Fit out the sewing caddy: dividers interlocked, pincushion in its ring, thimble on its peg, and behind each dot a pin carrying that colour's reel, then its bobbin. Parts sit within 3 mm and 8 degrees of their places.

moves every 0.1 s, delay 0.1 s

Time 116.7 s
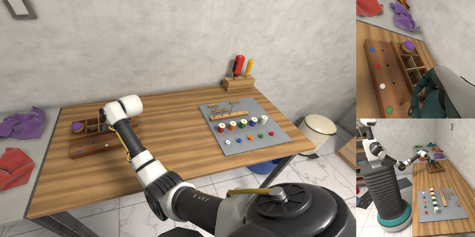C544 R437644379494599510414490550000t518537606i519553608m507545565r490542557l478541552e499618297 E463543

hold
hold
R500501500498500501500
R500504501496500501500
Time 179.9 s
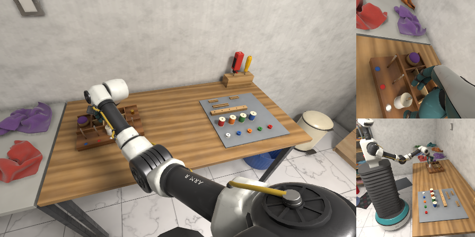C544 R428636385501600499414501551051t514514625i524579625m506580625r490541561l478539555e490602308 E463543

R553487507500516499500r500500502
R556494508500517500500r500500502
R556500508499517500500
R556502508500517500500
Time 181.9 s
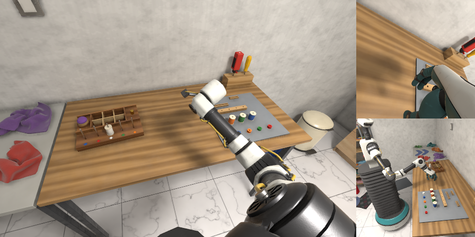C544 R538640403500600499511501599051t514514624i524580625m506580625r490541566l478539559e571612310 E463543

R555505508501517499500
R553506508500516500500
R550506507500515500500
R544505506501513499500
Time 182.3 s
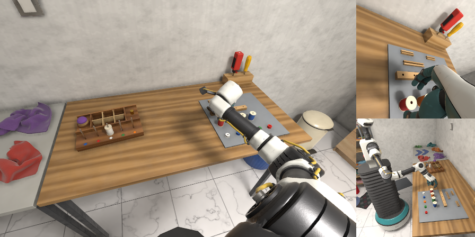C544 R560643407500600499535501594051t514514624i524580625m506580625r490541566l478539559e584603309 E463543

R533504504501510499500
R523503503500507499500
R511501501500504500500
R504499499
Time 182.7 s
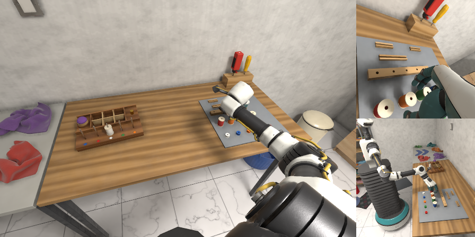C544 R575645410500600500548500588051t514514624i524580625m506580625r490541566l478539559e587599310 E463543

hold
hold
R499498499
R499502499t501505500i500495500m500495500
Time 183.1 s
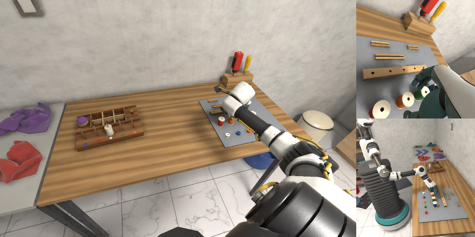C544 R576646410500600500549500587051t514514624i524580625m506580625r490541566l478539559e588598309 E463543

R499509499
R499515499t500505500i500495500m500495500
R498516499t500504500i500496500m500495500
R499512499t500504500i500496500m500496500
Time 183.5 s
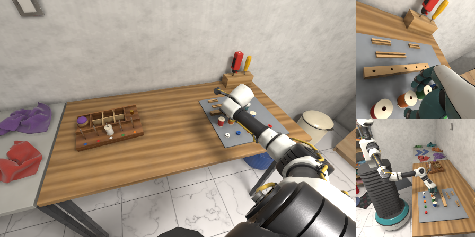C544 R576649410500600500549500587042t515518625i524575625m506575625r490541566l478539559e586601309 E463543

R499508499t500504500i500496500m500496500
R500504499t500505500i500496500m500496500
Rt500505500i500496500m500496500
Rt500505500i500496500m500496500
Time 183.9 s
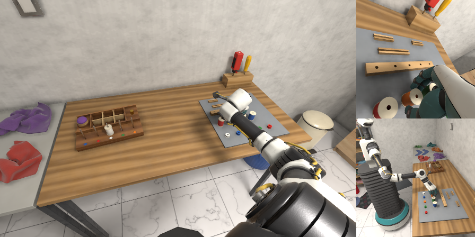C544 R576654410500600500549500587031t515523625i524570625m506569625r490541566l478539559e583604309 E463543

R499498499t500505500i500496500m500496500
Rt500501499i500501500m501500500
Rt500506498i499499499m500499499r500500499
Rt501510497i499497499m500496498r500500497l501500498
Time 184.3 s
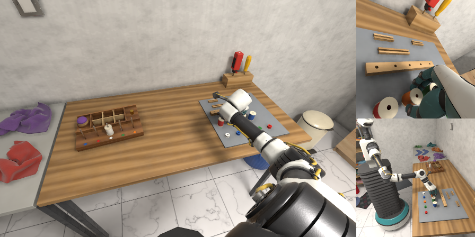C544 R576654410500600500549500587027t515526625i524568625m506567625r490541566l478539559e583604309 E463543

R500497499t501512497i499495499m500494498
R500490499t501510498r500500497l501501497
R499482499i500495499r500500497
R494471498500498499500l501500498
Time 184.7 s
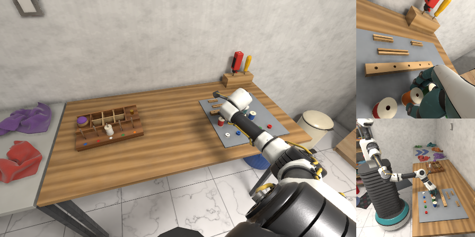C544 R576652410500600500549500587025t515527624i523567625m506567625r490541563l479540556e584603309 E463543

R487465497500495499500r500500497l500500498
R472465496500490500500
R458471495500485501500t500510498r500501497l500500498
R449478495500481500500t500506499i499498500m500496499r500501497l500501498
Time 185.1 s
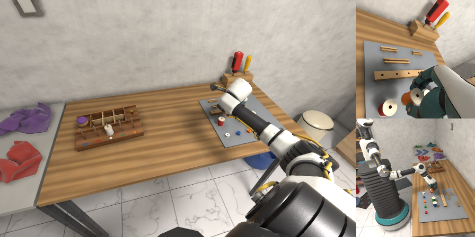C544 R568640409500600500541500591024t516528624i524566625m506567625r490541559l479540554e588597310 E463543

R447485495500480500500l500501498
R446490495499481500500r500501498
R446492494499481500500
R447494494500481500500
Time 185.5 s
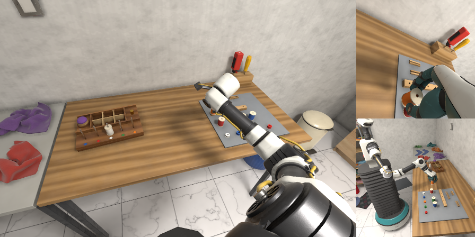C544 R546634407500600500514500599025t516527624i524567625m506567625r490542557l478541552e580604312 E463543

R447495494500480501500
R447495494500480501500
R447495494500480501500
R448495494501481500500
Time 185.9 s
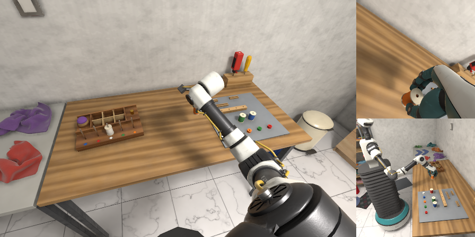C544 R525633405500600500486500599025t516527624i524567625m506567625r490542556l478541552e565612313 E463543

R448495494501481500500
R448495494500481500500
R447495494500481501500
R447495494500481501500
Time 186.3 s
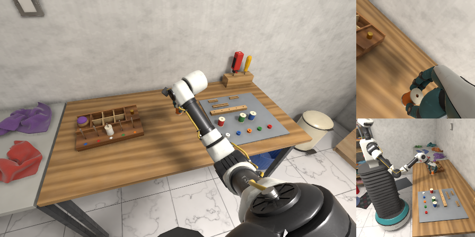C544 R504632403500600500460500592025t516527624i524567625m506567625r490542556l478541552e547616315 E463543

R448495494500480500500
R448495494500480500500
R447495494500481501500
R447495493500481501500
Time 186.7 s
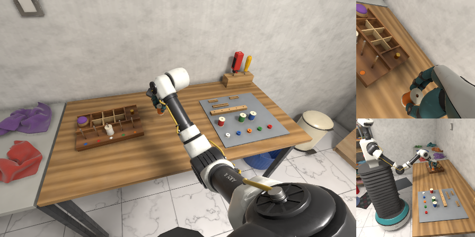C544 R482631401500600500436500577025t516527624i524567625m506567625r490542556l478541552e529615317 E463543

R449495493501481500500
R452496494501482500500
R458496495500485501500
R468497496500488501500
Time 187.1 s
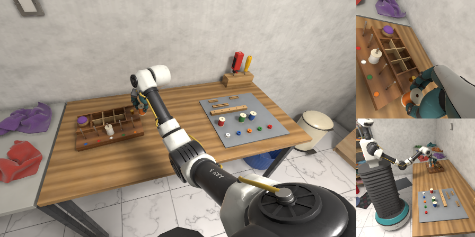C544 R462630399500600500418500558025t516527624i524567625m506567625r490542556l478541552e514609318 E463543

R478499497501492500500r499501500
R488499497501496500500
hold
hold
